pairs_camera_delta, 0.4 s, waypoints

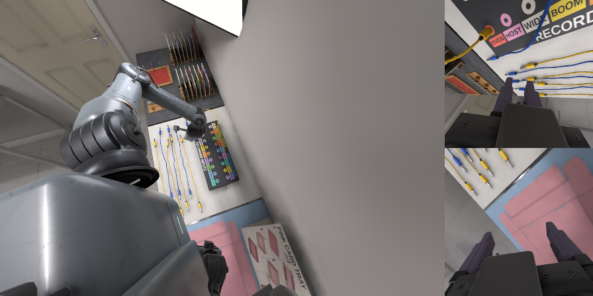R -85 434 651, -27 31 91, 95 26 20, 94. L -213 -89 948, -37 -2 93, -37 92 -13, 23. Head 64 68. Camera 994, 0 -37 -93

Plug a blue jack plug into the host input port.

R: position x=+0 y=+0 z=+0 | L: position x=-24 y=-43 z=+53 rotation rx=+1.1 ry=-1.9 rz=+27.1
